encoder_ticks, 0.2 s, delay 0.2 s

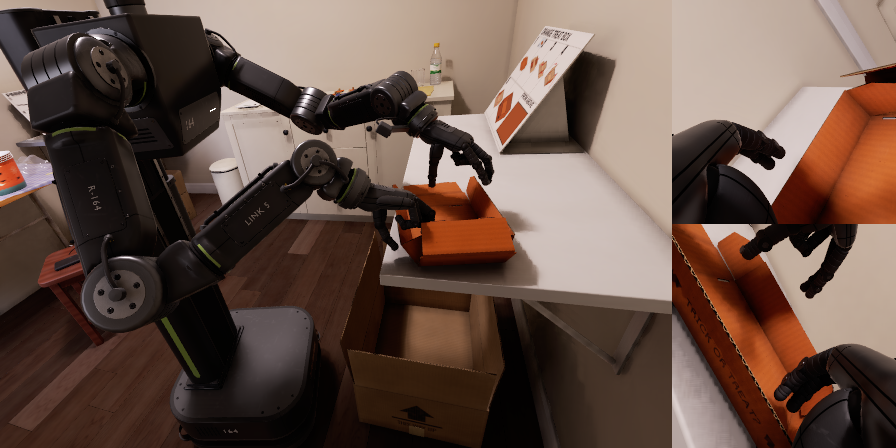R joints 11 36 -21 121 8 -69 20, 521 -234 853, 30 -20 -93, 94 22 26, 43, tips 13 13 104, 20 69 105, 5 68 105, -8 34 54, -18 33 49. L joints 55 -1 -53 70 26 -57 24, 628 -123 896, 18 -16 -97, -83 51 -23, 81, tips 13 11 103, 20 -90 104, 5 -90 106, -8 -33 57, -17 -33 51. Torso joints 691. Base. Camera 462 -683 1169, -11 85 -52, 99 5 -13
2168,2457,1810,3429,2142,1262,2272,43,13,13,104,20,69,105,5,68,105,-8,34,54,-18,33,49,2671,2034,1439,2843,2340,1394,2318,81,13,11,103,20,-90,104,5,-90,106,-8,-33,57,-17,-33,51,691,0,0,2048

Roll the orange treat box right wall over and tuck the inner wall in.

2167,2457,1810,3430,2141,1262,2272,46,13,10,104,19,69,105,5,68,105,-8,33,56,-18,33,49,2733,2001,1369,2815,2340,1243,2556,81,12,11,103,21,-90,103,5,-90,106,-8,-34,56,-17,-33,51,691,0,0,2048
